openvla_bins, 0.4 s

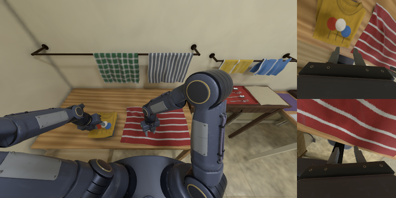R 11 229 666, 1 79 61, 92 -25 31, 44. L -311 171 630, 13 47 88, 91 -40 8, 41. Base. Head 0 49. Camera 1597, 0 -66 -75

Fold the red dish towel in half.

135 133 130 121 143 137 102 169 98 159 124 137 147 101 128 128 128 128 128
